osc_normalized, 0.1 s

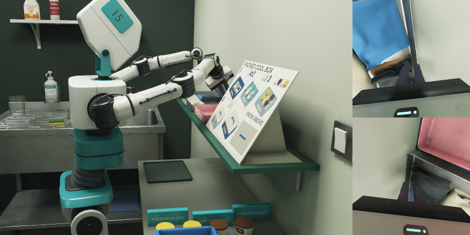R 698 114 380, 57 39 -73, -81 14 -56, 14. L 716 203 375, 50 -29 -81, 82 -15 56, 14. Base. Camera -73 -1373 673, 31 92 -24, 95 -31 1

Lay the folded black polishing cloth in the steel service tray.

[-0.014, 0.007, 0.029, -0.004, -0.008, 0.002, 0.79, -0.016, -0.004, 0.031, 0.005, -0.018, 0.001, 0.78, 0.000, 0.000, 0.000]
